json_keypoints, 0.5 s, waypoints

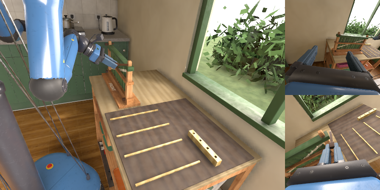R 334 -266 280, 54 -62 -57, -81 -56 -16, 15. L 527 418 319, 54 -83 -14, -84 -55 0, 94. Base. Camera -319 -737 589, 78 35 -52, 45 -89 7
{"right": {"points": [269.4, -191.7, 348.5, 348.1, -256.7, 283.0, 319.8, -276.2, 277.5]}, "left": {"points": [462.6, 517.7, 336.0, 479.6, 387.1, 318.9, 575.2, 449.2, 318.7]}, "base": [0.0, 0.0, 0.000]}

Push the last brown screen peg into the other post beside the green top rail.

{"right": {"points": [263.5, -183.5, 332.9, 345.3, -239.6, 264.7, 332.3, -254.8, 264.5]}, "left": {"points": [462.8, 517.5, 336.0, 479.7, 386.9, 318.9, 575.3, 449.1, 318.7]}, "base": [0.0, 0.2, 0.001]}
